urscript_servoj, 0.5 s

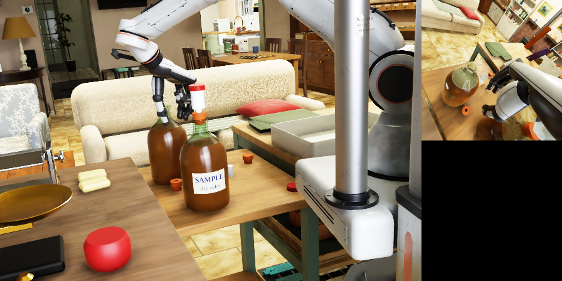R joints -51 44 67 -66 93 83, 597 439 245, 3 0 -100, 66 -75 2, 48, tips 22 32 177, 33 101 178, 9 101 178, -14 57 94, -30 56 85. Torso joints 560. Base. Camera -729 451 531, 96 -9 -27, -11 -99 -8
servoj([-0.8876, 0.7746, 1.1644, -1.1595, 1.6248, 1.4570])
rq_move(165)
set_thumb([0.022, 0.032, 0.177])
set_index([0.033, 0.101, 0.178])
set_middle([0.009, 0.101, 0.178])
set_ring([-0.014, 0.057, 0.094])
set_little([-0.030, 0.056, 0.085])
set_torso([0.560])
set_base([0.000, 0.000, 0.0000])

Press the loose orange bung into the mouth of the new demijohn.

servoj([-0.8918, 1.0292, 0.7726, -1.2589, 2.0334, 1.4265])
rq_move(166)
set_ring([-0.014, 0.058, 0.094])
set_little([-0.030, 0.056, 0.084])
set_base([0.000, 0.000, -0.0001])
